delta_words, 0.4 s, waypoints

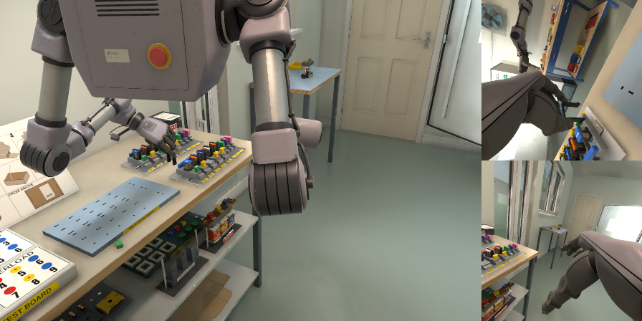R 128 444 1024, -26 81 53, 38 -42 82, 96, tips 15 -12 123, 26 105 124, 5 106 125, -16 106 122, -40 102 103. L -260 511 1132, 44 82 37, -75 11 65, 18, tips 16 -22 125, 22 -67 128, 5 -42 113, -11 -40 66, -27 -38 59. Base. Camera 655, -1 44 90, 100 3 0

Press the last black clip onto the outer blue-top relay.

R right 0 tipaway 0i500500500r500500500 L right 39 down 12 away 70 tipaway 1 ccw 19 close 15t502485497i499513497r500500500l500500500 B500500500
